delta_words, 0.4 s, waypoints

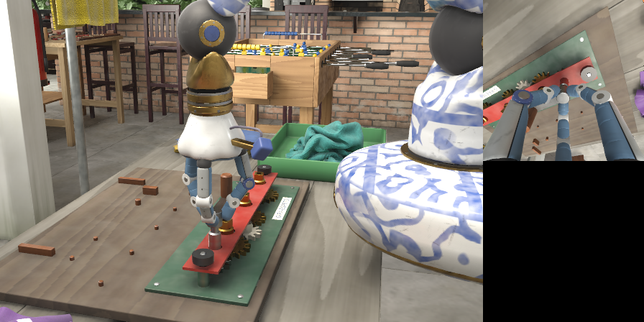R -37 287 672, 3 100 5, -96 4 -29, 16, tips 0 -15 146, 12 7 146, -16 9 146. Base. Camera 397, 0 30 95, 100 0 0

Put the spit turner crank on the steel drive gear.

R down 10 away 1 close 14t500518490i479488486m522487486
